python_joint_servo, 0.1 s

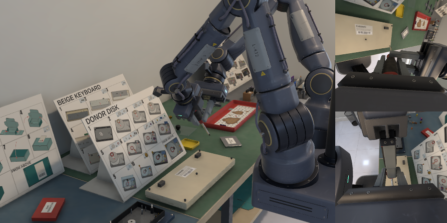R joints -2 31 20 116 27 29 -95, 390 46 251, 0 70 -71, 100 0 1, 26. L joints -43 29 -48 117 54 58 -37, 391 56 255, 0 -66 -75, 1 -75 66, 32. Torso joints 588. Base. Camera -235 1229 754, 50 -80 -34, -85 -53 -2
right.servo_j([-0.041, 0.544, 0.350, 2.019, 0.478, 0.505, -1.654])
right.gripper.move(0.026)
left.servo_j([-0.750, 0.514, -0.834, 2.042, 0.939, 1.004, -0.648])
left.gripper.move(0.032)
torso.move(0.588)
base.move(0.000, 0.000, 0.000)

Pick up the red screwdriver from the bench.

right.servo_j([-0.041, 0.544, 0.352, 2.018, 0.479, 0.505, -1.654])
right.gripper.move(0.000)
left.servo_j([-0.748, 0.518, -0.830, 2.040, 0.938, 1.007, -0.652])
left.gripper.move(0.000)
